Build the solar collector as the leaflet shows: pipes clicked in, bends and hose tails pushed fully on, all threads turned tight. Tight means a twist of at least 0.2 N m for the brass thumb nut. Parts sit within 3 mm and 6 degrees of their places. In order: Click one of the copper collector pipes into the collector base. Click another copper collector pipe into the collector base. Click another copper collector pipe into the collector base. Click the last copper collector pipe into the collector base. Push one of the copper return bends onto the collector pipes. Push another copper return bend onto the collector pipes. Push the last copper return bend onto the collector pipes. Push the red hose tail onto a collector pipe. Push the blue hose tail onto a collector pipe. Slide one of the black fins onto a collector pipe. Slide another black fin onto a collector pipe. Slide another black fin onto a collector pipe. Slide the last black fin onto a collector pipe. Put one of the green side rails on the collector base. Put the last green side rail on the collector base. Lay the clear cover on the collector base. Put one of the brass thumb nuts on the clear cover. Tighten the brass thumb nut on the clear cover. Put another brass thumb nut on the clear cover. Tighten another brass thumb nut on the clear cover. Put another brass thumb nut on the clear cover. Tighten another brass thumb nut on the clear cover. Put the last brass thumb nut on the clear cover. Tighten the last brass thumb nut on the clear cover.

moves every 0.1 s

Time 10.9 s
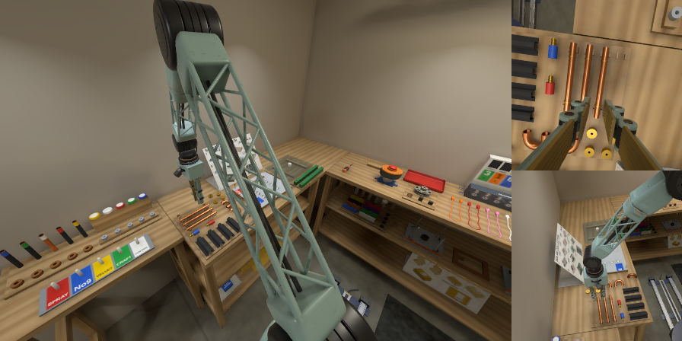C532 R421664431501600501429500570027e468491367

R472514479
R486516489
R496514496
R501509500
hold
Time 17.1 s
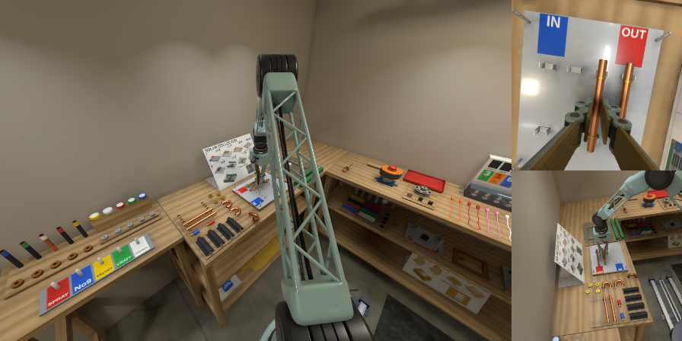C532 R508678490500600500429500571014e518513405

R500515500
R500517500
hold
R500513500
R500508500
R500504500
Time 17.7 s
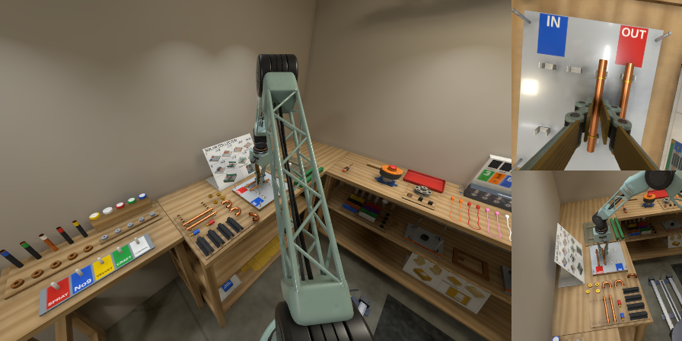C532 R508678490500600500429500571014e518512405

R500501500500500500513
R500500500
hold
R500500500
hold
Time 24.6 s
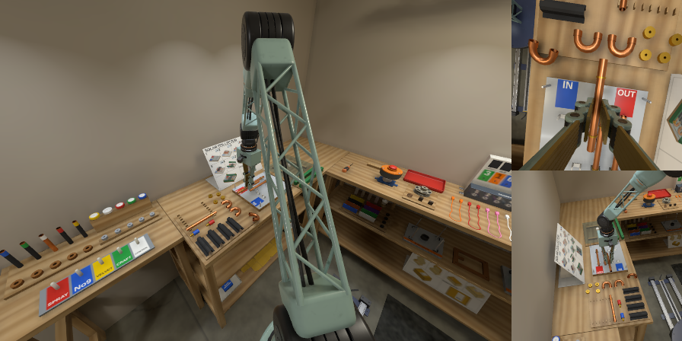C532 R494663466498600498429500570014e511493387

R549501531
R546502529
R538505524
R529507518
R517510511
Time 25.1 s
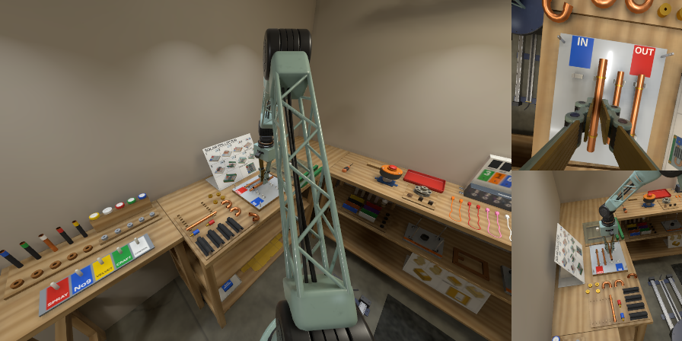C532 R515665480498600498429500570014e524500395

R506511504
R500507501
hold
hold
R500504500501500499500
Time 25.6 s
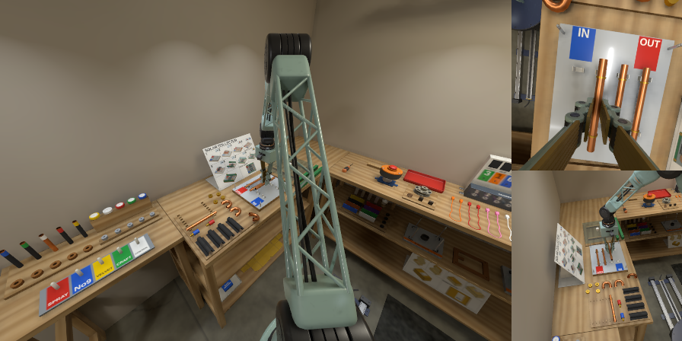C532 R517668481499600500429500570014e524501397

R500509500
R500513500
R500514500
R500514500
R500512500
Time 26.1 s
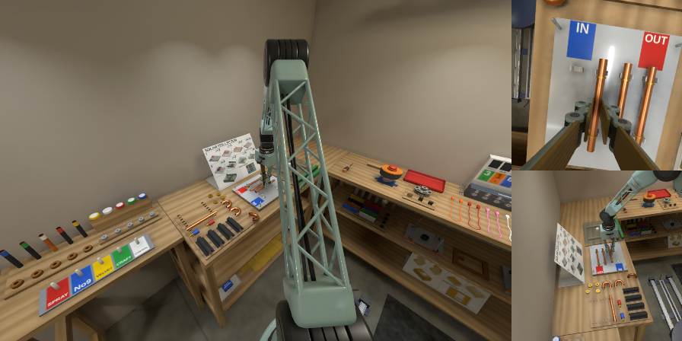C532 R517674481500600500429500570014e523505399

R500510500
R500510500
R500510500
R500510500
R500512500
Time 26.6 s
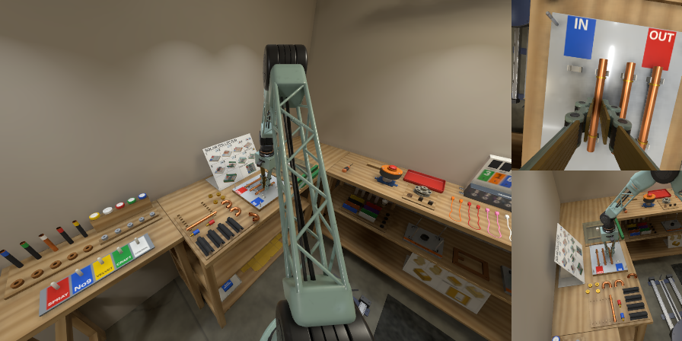C532 R517678482500600500429500570014e523507402

R500516500
R500517500
hold
R500513500
R500508500
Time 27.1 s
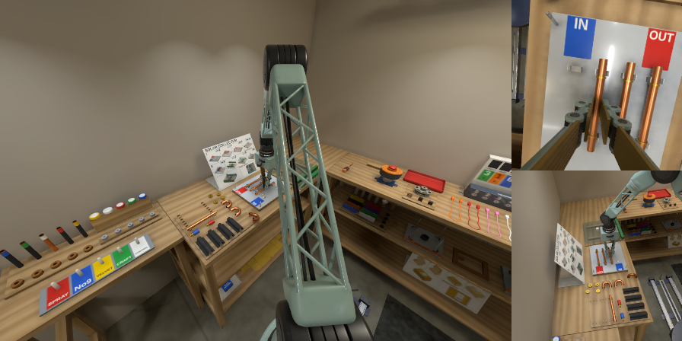C532 R517678482500600500429500570014e523507402

R500504500
R500501500500500500510
R500500501500500500508
R500500501
hold
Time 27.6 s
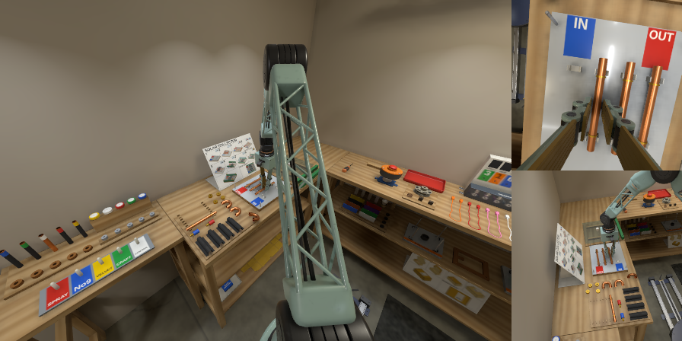C532 R517678482500600500429500570022e523507401

hold
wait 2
R500491500
R499482499500500500505
R493471494
R483468487
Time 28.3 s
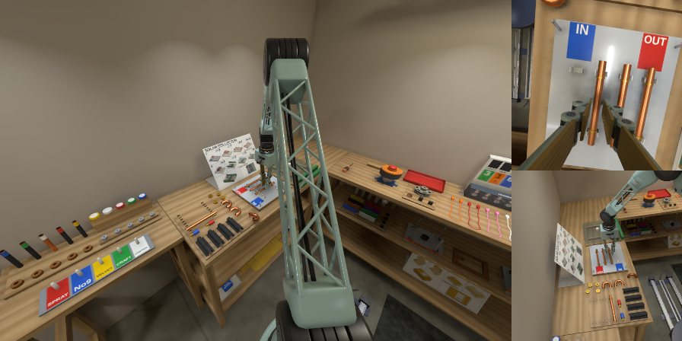C532 R516671480500600501429500570027e523502397

R469473477
R459484469
R452494465
R451498463
R452500463
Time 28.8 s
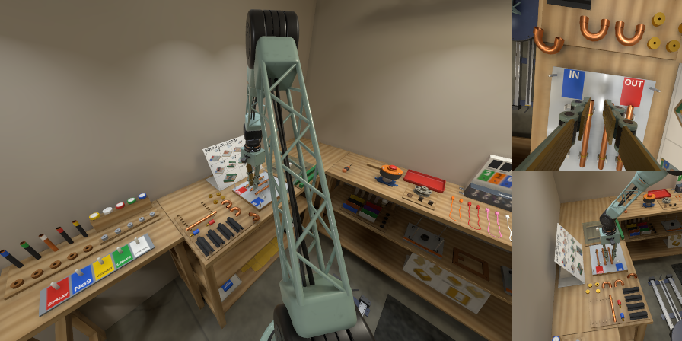C532 R495663464501600502429499570027e510491385

R452501464
R452500464
R451500463
R452500463
R452501464
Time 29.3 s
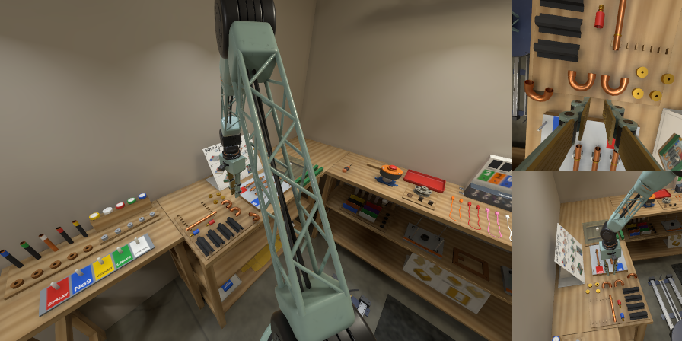C532 R470663444501600502429500570027e495485375

R451501464
R451500463
R451501464
R452501464
R454503465
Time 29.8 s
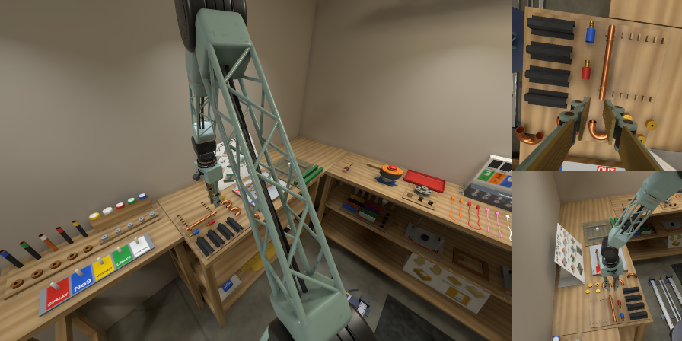C532 R444663425501600502429500570027e479483364

R459506468498499501500
R468512476
R478516484
R489516492
R497513498
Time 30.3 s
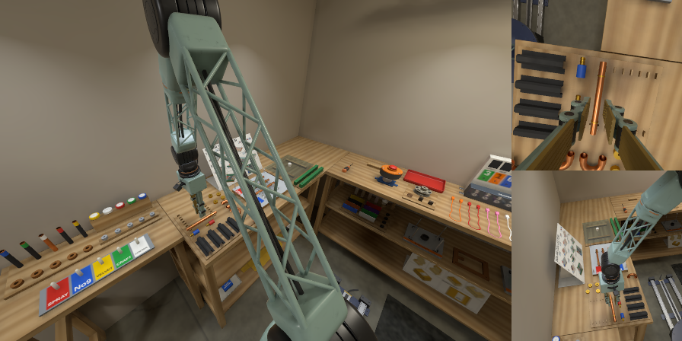C532 R430669413502600501428501570027e468486360

R500508500499500502500
hold
hold
hold
R500508502
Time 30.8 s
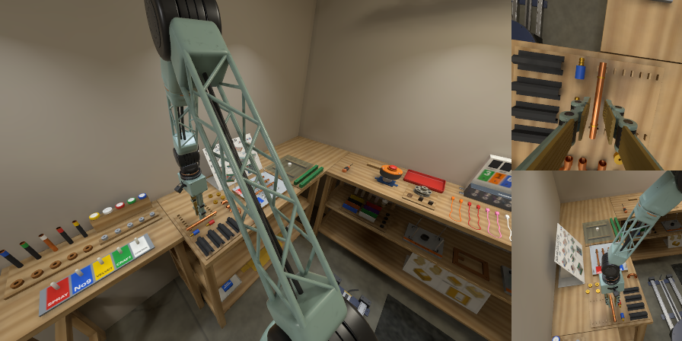C532 R430671413500600500428500570027e468487361

R500516502
R500522502
R500521500
R500517500
R500512500500500501473
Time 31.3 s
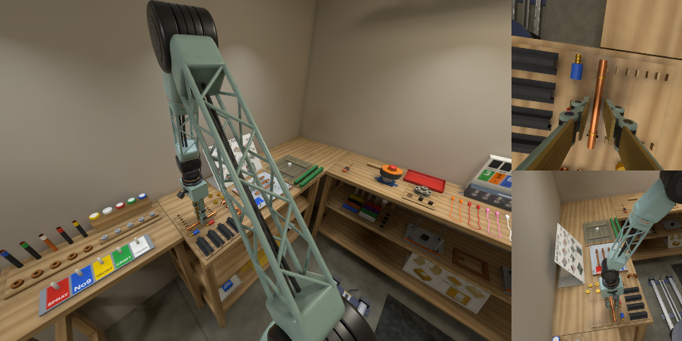C532 R430681413500600500428501570027e464493367

R500505500
hold
hold
hold
hold
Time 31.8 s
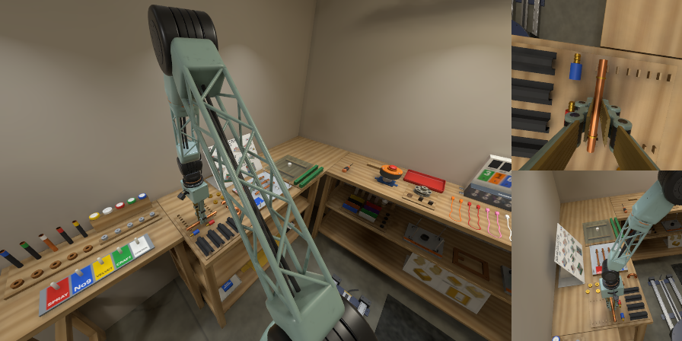C532 R430682414499600500428500570014e464494368

hold
hold
R500491500
R501481501
R505467503
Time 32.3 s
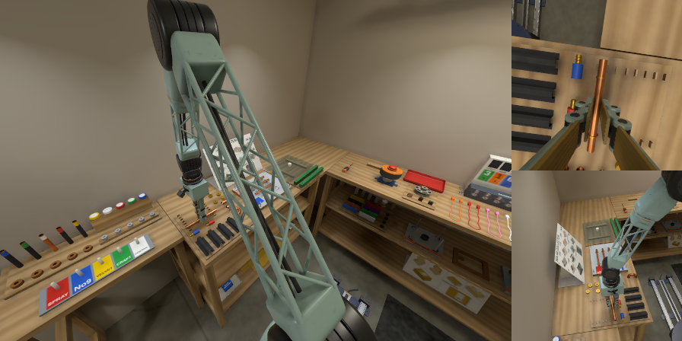C532 R430677414499600500428499570014e465492366

R511460507
R527464515
R542476524
R551489531499501499500
R553496532500501499500
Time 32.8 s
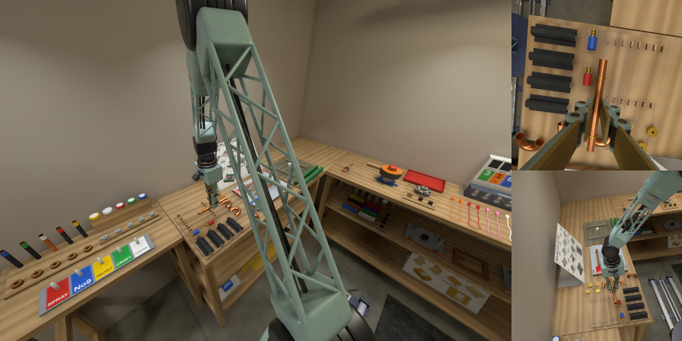C532 R448663425498600499429500570014e481483365

R553500531
R554500531
R554500531
R553501532
R554501532
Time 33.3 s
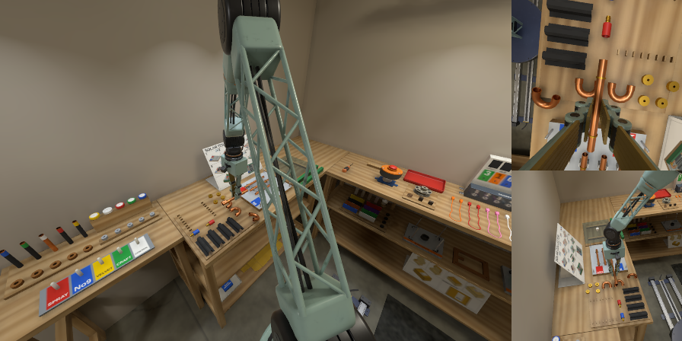C532 R476663442498600499429499570014e499484374

R554501531
R554500531
R553501532
R553501532
R553501532
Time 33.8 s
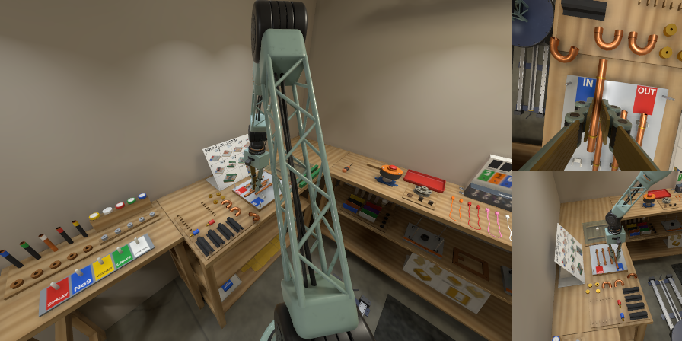C532 R505663459498600499429500570014e516488383

R550501530
R546502527
R539506523
R530508518
R517510511
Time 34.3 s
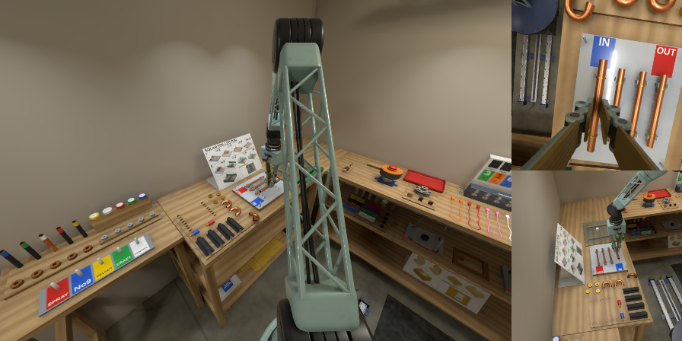C532 R525665472498600499429500570014e529495391

R506511504
R500507501
hold
hold
R500501500
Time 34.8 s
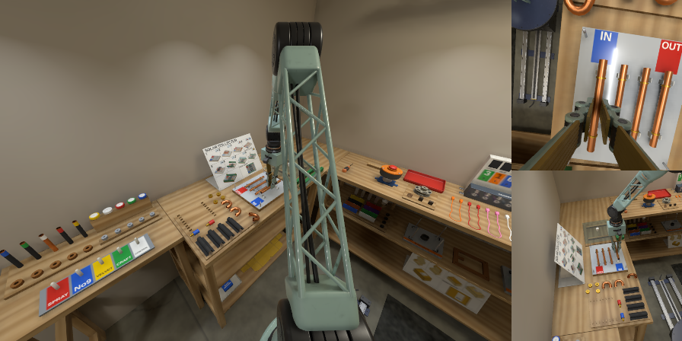C532 R526668473500600500429500570014e529496392

hold
R500500500
R500501500
R500505500
R500510500
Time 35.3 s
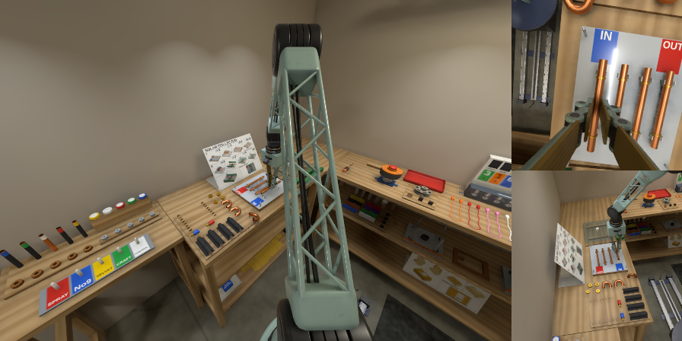C532 R526669473500600500429500570014e529497393

R499513499
R499514500
R500514500
R500512500
R500510500
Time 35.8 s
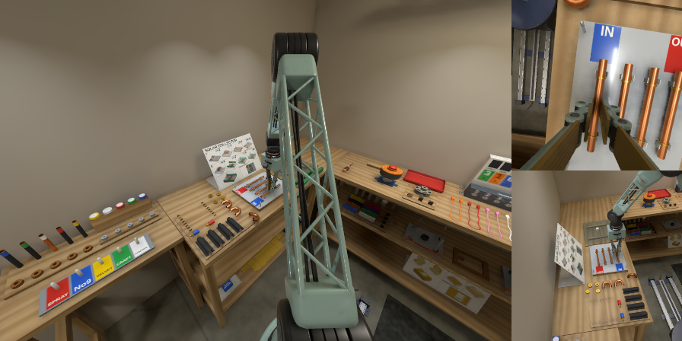C532 R526676472500600500429500570014e529501397

R500509500
R500510500
R500510500
R500514500
R500517500
R500518500
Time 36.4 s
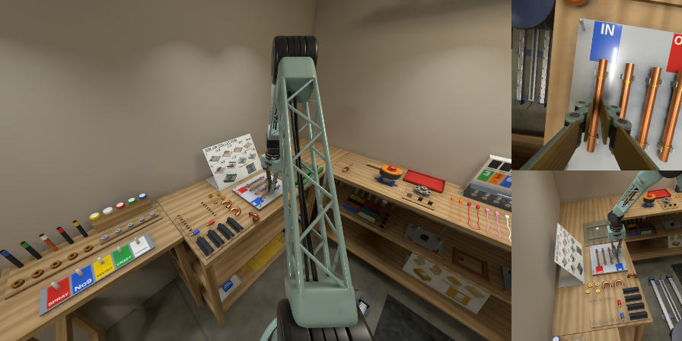C532 R526678473500600500429500570014e529502399

R500516500
R500511500
R500507500
R500503500
R500501500500501499513
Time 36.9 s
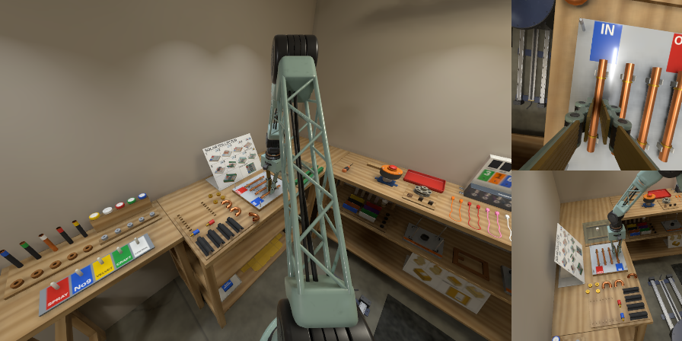C532 R526678472500600500429500570014e529502398

hold
R500500500500500500500
hold
hold
hold
hold
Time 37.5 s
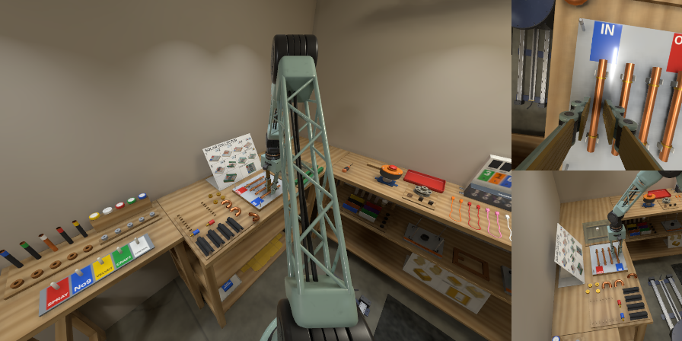C532 R526678472500600500429500570027e529502397

hold
R500491500
R499480498499501500540
R494469488496503502540
R488467476493505504540
